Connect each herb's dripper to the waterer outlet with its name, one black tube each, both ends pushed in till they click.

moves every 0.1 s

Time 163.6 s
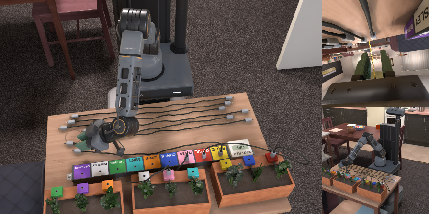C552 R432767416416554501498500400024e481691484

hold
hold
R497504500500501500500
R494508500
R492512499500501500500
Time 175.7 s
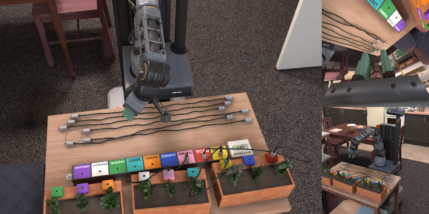C552 R475729419457590499457478412024e489679504

R452521505510491515500
R453522505509490515500
R454524506509490515500
R455525506510491515500
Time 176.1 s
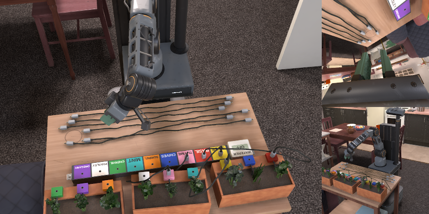C552 R456738421439579503473483405024e487680503

R455527505510491515500
R456529505509491515500
R457531505509491515500
R460532504509492513500
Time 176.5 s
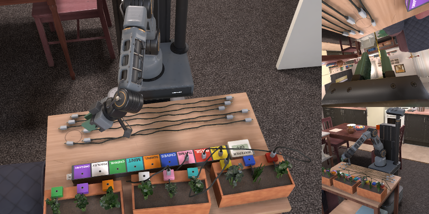C552 R438750424424564505488493401024e483682498

R464533503507493510500
R470532503504495507500
R477529502502497504500
R483524501501499502500
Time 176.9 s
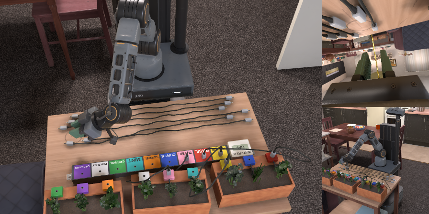C552 R425763425417556503496500400024e479686492

R489518500
R494512501
hold
R500501500
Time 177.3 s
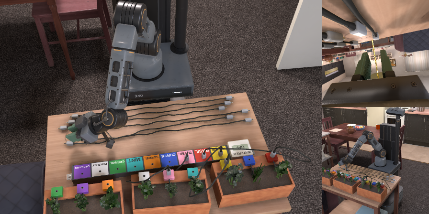C552 R422768425417555503496500400024e477688489

hold
hold
R498506498500499500500
R496511496
R495515496500499501500
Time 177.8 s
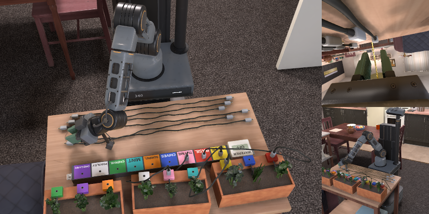C552 R421770424417555503497500400024e477689487

R496515496500499501500
R498514498
R499511499
R500508500
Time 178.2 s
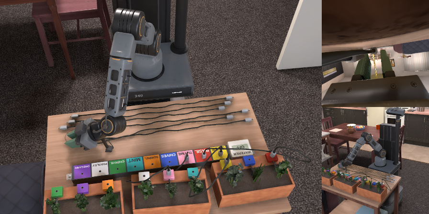C552 R420776424416554502498500400024e476692484

R500506500
R500504500
hold
hold
R500503500500499500476
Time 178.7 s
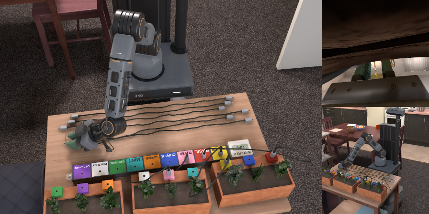C552 R420777423416554502497500400024e476692483

hold
hold
R500503499500500499500
hold
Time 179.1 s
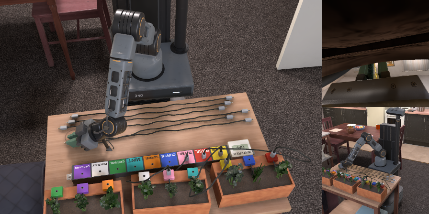C552 R420777424416554502498500400012e476692483

hold
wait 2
R502496498
R504489498
R507478499498502498500
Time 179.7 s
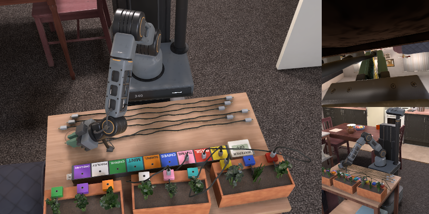C552 R421775423416554502498500400012e476691484

R510473500495505495500
R510472499492508492500
R509475498490510490500
R508476498489511489500
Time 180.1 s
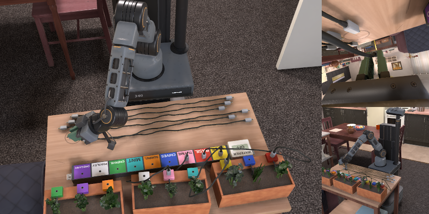C552 R425764423422563504487491401012e478686491

R508477498489512489500
R508478497489512489500
R508480497489511489500
R509479497489511489500
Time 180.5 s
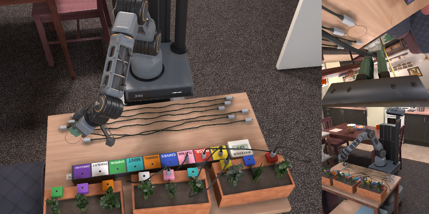C552 R428755422434575505469478407012e478684495

R509480496489512489500
R510481494488512489500
R511482494488511489500
R512482493489511490500
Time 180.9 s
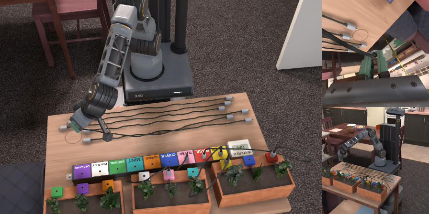C552 R432748420445584502452471417012e479682499

R512484491489511489500
R513486490489512489500
R513487490488512489500
R514487490488511489500
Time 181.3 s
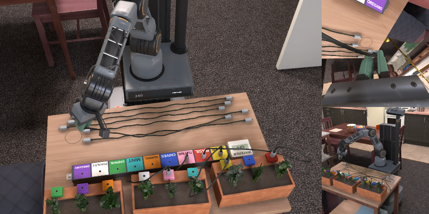C552 R437741416458591496435467432012e479681500

R514488490489511489500
R514489489489511489500
R515491489489511489500
R515493489488511489500
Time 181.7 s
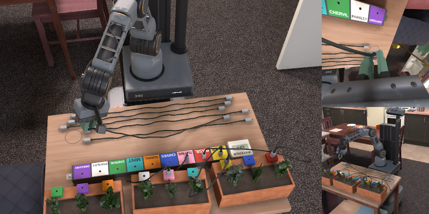C552 R444736411473595485418469451012e479681501

R515496488488512489500
R513503487489512489500
R510510487489511489500
R507516488488511489500
